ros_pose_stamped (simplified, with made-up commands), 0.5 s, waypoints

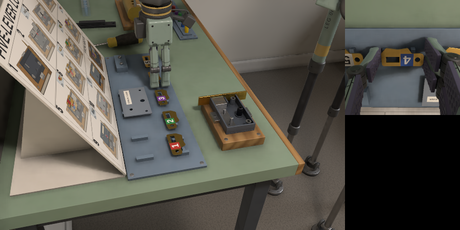R 774 -130 30, -1 0 -100, 32 95 0, 55. Camera 1123 472 467, -43 -65 -63, -85 53 3
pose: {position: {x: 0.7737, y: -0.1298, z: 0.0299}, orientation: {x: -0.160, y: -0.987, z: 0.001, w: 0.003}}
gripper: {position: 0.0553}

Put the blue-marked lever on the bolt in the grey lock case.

pose: {position: {x: 0.7731, y: -0.1270, z: 0.0379}, orientation: {x: -0.158, y: -0.987, z: -0.001, w: -0.002}}
gripper: {position: 0.0457}
